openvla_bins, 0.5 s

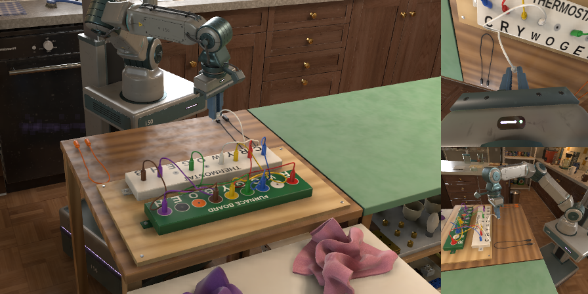R -14 -91 1469, 0 80 60, -69 43 -58, 11. Base. Camera 770, 5 -87 -49

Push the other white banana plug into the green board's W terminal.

151 146 68 69 131 64 0 128 128 128
